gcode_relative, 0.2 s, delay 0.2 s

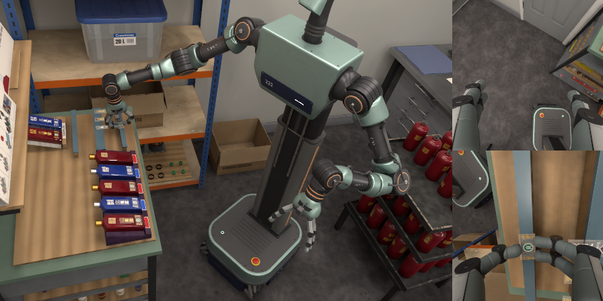R 400 -614 46, -11 7 -99, 85 -50 -13, 16, tips 0 -17 129, 12 16 130, -12 17 130. L 421 310 252, 43 0 -90, 0 -100 0, 126, tips 0 75 145, 12 -74 147, -12 -74 147. Base. Camera 1190 547 1331, -58 -41 -71, -67 73 13

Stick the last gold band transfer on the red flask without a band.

T1 G91 G1 X-0.8 Y0.2 Z3.0 A-0.2 B-0.4 C0.0 S15.1
